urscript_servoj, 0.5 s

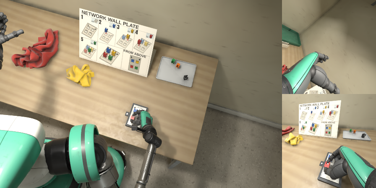R joints -56 12 41 124 86 -43 -8, 231 -380 62, 29 56 -77, 89 -46 1, 7, tips 15 30 124, 15 61 125, 7 45 63, -10 43 56, -22 42 51. L joints 47 14 -29 129 1 -77 124, 517 25 550, 64 -77 4, -77 -64 8, 96, tips 15 12 123, 21 -106 124, 4 -106 125, -13 -107 122, -28 -104 102. Torso joints 330. Base. Camera -124 -365 1339, 35 -5 -93, -15 -99 0
servoj([-0.9755, 0.2117, 0.7137, 2.1671, 1.4927, -0.7496, -0.1375]) # right
rq_move(236) # right
set_thumb([0.015, 0.030, 0.124]) # right
set_index([0.015, 0.061, 0.125]) # right
set_middle([0.007, 0.045, 0.063]) # right
set_ring([-0.010, 0.043, 0.056]) # right
set_little([-0.022, 0.042, 0.051]) # right
servoj([0.8190, 0.2500, -0.5040, 2.2557, 0.0118, -1.3453, 2.1644]) # left
rq_move(0) # left
set_thumb([0.015, 0.012, 0.123]) # left
set_index([0.021, -0.106, 0.124]) # left
set_middle([0.004, -0.106, 0.125]) # left
set_ring([-0.013, -0.107, 0.122]) # left
set_little([-0.028, -0.104, 0.102]) # left
set_torso([0.330])
set_base([0.000, 0.000, 0.0000])

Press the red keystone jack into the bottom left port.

servoj([-0.9599, 0.2202, 0.7008, 2.1428, 1.4953, -0.7495, -0.1554]) # right
rq_move(255) # right
set_thumb([0.016, 0.041, 0.122]) # right
set_index([0.017, 0.050, 0.122]) # right
set_little([-0.021, 0.041, 0.052]) # right
set_base([0.000, 0.000, 0.0001])
